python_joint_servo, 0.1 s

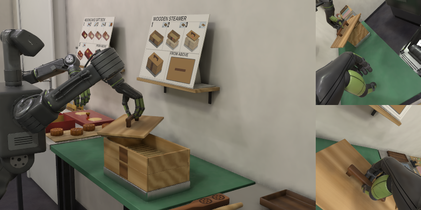R joints 132 33 -112 114 -92 91 -72, 454 -150 231, 0 -1 -100, 83 -55 1, 13, tips 16 33 124, 20 63 125, 4 60 126, -13 57 122, -27 58 109. L joints 95 75 -73 104 129 -90 -54, 370 294 213, 0 -1 -100, 1 100 -1, 28, tips 15 -26 124, 21 -68 126, 4 -69 125, -13 -69 122, -27 -70 110. Torso joints 378. Base. Camera -276 -1633 597, 49 85 -19, 87 -50 0
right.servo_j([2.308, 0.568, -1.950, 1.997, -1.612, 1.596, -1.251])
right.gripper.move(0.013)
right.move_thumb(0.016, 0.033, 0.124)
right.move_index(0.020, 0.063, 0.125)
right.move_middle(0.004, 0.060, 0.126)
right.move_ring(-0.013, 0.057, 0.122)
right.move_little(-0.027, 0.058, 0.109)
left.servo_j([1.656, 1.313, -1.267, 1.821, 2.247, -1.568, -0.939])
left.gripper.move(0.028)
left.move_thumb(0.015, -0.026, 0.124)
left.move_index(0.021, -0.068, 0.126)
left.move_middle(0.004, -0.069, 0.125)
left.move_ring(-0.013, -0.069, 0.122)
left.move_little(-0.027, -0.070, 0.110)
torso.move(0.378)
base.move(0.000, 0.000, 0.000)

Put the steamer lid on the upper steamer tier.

right.servo_j([2.319, 0.714, -1.950, 2.077, -1.671, 1.533, -1.430])
right.gripper.move(0.000)
right.move_thumb(0.015, 0.049, 0.118)
right.move_index(0.021, 0.054, 0.122)
right.move_middle(0.004, 0.054, 0.123)
right.move_ring(-0.012, 0.054, 0.120)
right.move_little(-0.027, 0.059, 0.109)
left.move_index(0.022, -0.068, 0.126)
left.move_middle(0.004, -0.070, 0.126)
left.move_little(-0.027, -0.071, 0.110)
